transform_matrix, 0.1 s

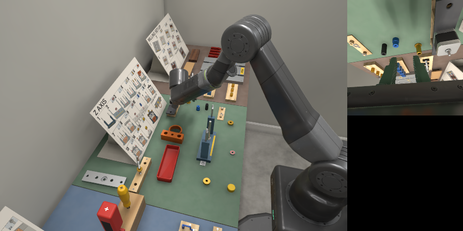R 559 -398 109, -10 -56 -82, 99 -16 -1, 30. Base. Camera 382 483 811, 21 -71 -67, -96 -27 -2
matrix: 0.130 0.987 -0.097 0.559 0.812 -0.162 -0.561 -0.398 -0.569 -0.006 -0.822 0.109; gripper: 0.030
base: 0.000 0.000 0.000

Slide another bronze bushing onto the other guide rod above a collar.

matrix: -0.117 0.990 0.081 0.574 0.811 0.142 -0.568 -0.451 -0.573 -0.001 -0.819 0.098
